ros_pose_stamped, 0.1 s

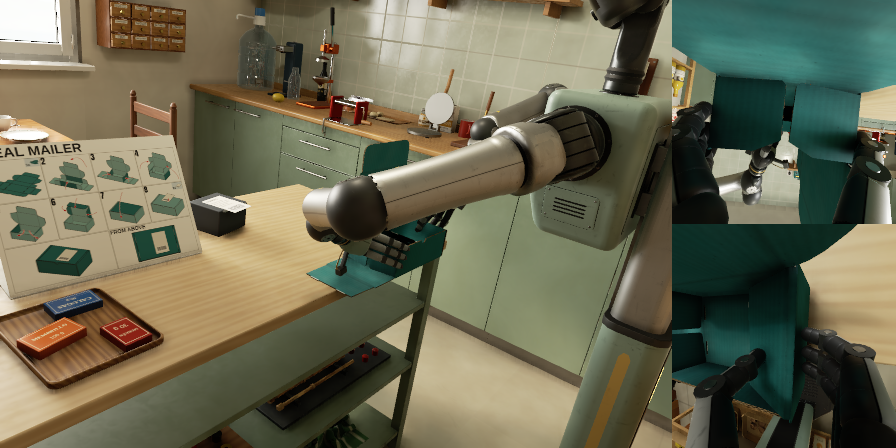R 463 -112 889, 29 34 -90, 10 -94 -33, 41, tips 0 -30 145, 23 28 147, 0 28 147, -23 28 147. L 477 100 877, -2 -90 -44, 100 0 -5, 126, tips 0 87 138, 23 -83 140, 0 -86 139, -23 -84 140. Base. Camera -185 1118 1380, 58 -74 -35, -75 -65 12
right_pose: {position: {x: 0.4626, y: -0.1121, z: 0.8887}, orientation: {x: -0.973, y: -0.025, z: -0.151, w: 0.171}}
right_gripper: {position: 0.0408}
right_thumb: {thumb_x: 0.0000, thumb_y: -0.0303, thumb_z: 0.1448}
right_index: {index_x: 0.0230, index_y: 0.0279, index_z: 0.1467}
right_middle: {middle_x: 0.0000, middle_y: 0.0282, middle_z: 0.1466}
right_ring: {ring_x: -0.0230, ring_y: 0.0282, ring_z: 0.1469}
left_pose: {position: {x: 0.4767, y: 0.1004, z: 0.8769}, orientation: {x: 0.591, y: 0.610, z: -0.388, w: 0.357}}
left_gripper: {position: 0.1261}
left_thumb: {thumb_x: 0.0000, thumb_y: 0.0869, thumb_z: 0.1377}
left_index: {index_x: 0.0230, index_y: -0.0831, index_z: 0.1400}
left_middle: {middle_x: 0.0000, middle_y: -0.0855, middle_z: 0.1387}
left_ring: {ring_x: -0.0230, ring_y: -0.0840, ring_z: 0.1398}
base: {forward: 0.0000, left: 0.0000, turn_left: 0.000}

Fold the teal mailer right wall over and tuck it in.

right_pose: {position: {x: 0.4662, y: -0.1095, z: 0.8705}, orientation: {x: -0.986, y: -0.008, z: -0.154, w: 0.058}}
right_gripper: {position: 0.0406}
right_thumb: {thumb_x: 0.0000, thumb_y: -0.0293, thumb_z: 0.1448}
right_index: {index_x: 0.0230, index_y: 0.0285, index_z: 0.1466}
right_middle: {middle_x: 0.0000, middle_y: 0.0282, middle_z: 0.1465}
right_ring: {ring_x: -0.0230, ring_y: 0.0281, ring_z: 0.1471}
left_pose: {position: {x: 0.4773, y: 0.1003, z: 0.8760}, orientation: {x: 0.591, y: 0.610, z: -0.389, w: 0.357}}
left_thumb: {thumb_x: 0.0000, thumb_y: 0.0859, thumb_z: 0.1377}
left_index: {index_x: 0.0230, index_y: -0.0817, index_z: 0.1408}
left_middle: {middle_x: 0.0000, middle_y: -0.0865, middle_z: 0.1387}
left_ring: {ring_x: -0.0230, ring_y: -0.0815, ring_z: 0.1414}
base: {forward: 0.0000, left: 0.0001, turn_left: 0.000}
